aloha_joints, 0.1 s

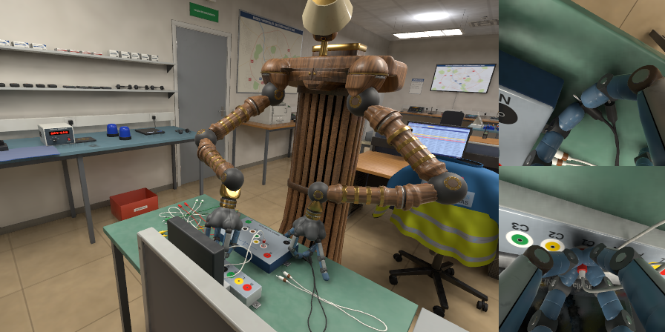R joints 22 60 -96 90 42 -71 10, 718 72 68, 35 15 -92, 37 89 28, 5, tips 0 -9 178, 10 1 179, 1 15 179, -15 -1 178. L joints 81 59 -132 130 33 -77 47, 413 234 2, 15 -5 -99, -94 31 -15, 5, tips 0 13 161, 137 0 165, -2 -12 160, -136 0 166. Torso joints 398. Base. Camera 1219 665 661, -70 -65 -30, -69 72 5
[1.413, 1.029, -2.309, 2.263, 0.575, -1.350, 0.816, 0.03, 0.000, 0.013, 0.161, 0.137, 0.000, 0.165, -0.002, -0.012, 0.160, -0.136, 0.000, 0.166, 0.383, 1.043, -1.674, 1.578, 0.728, -1.235, 0.176, 0.03, 0.000, -0.009, 0.178, 0.010, 0.001, 0.179, 0.001, 0.015, 0.179, -0.015, -0.001, 0.178, 0.398, 0.000, 0.000, 0.000]

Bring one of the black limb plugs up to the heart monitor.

[1.413, 1.028, -2.307, 2.261, 0.579, -1.348, 0.814, 0.00, 0.000, 0.000, 0.151, 0.131, 0.000, 0.170, 0.000, 0.006, 0.146, -0.131, 0.000, 0.170, 0.377, 1.038, -1.676, 1.559, 0.730, -1.226, 0.170, 0.00, 0.000, 0.014, 0.162, -0.024, 0.000, 0.152, 0.000, -0.022, 0.152, 0.020, 0.000, 0.153, 0.397, 0.000, 0.000, 0.000]
